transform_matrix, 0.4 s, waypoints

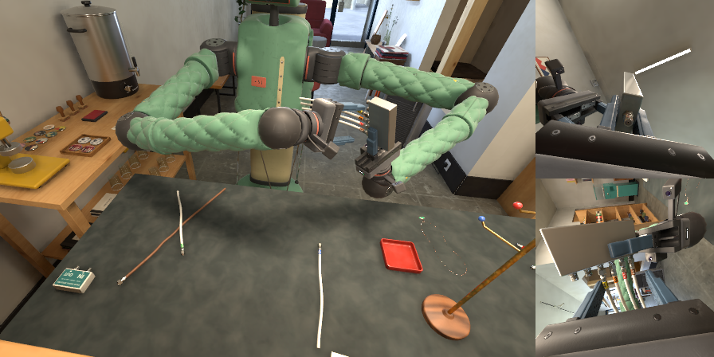R 656 272 1112, -55 82 -16, 17 -8 -98, 71. L 685 323 1119, 19 -32 93, -59 71 37, 22. Camera 1231 132 1407, -75 -8 -65, -13 99 3
right matrix: 0.816 0.167 -0.553 0.656 0.571 -0.084 0.817 0.272 0.090 -0.982 -0.164 1.112; gripper: 0.071
left matrix: 0.782 -0.592 0.192 0.685 0.620 0.715 -0.323 0.323 0.054 0.372 0.927 1.119; gripper: 0.022

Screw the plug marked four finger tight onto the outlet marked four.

right matrix: 0.819 0.161 -0.551 0.655 0.568 -0.083 0.819 0.270 0.086 -0.983 -0.160 1.116; gripper: 0.070
left matrix: 0.789 -0.586 0.183 0.683 0.612 0.724 -0.318 0.323 0.054 0.363 0.930 1.121; gripper: 0.000
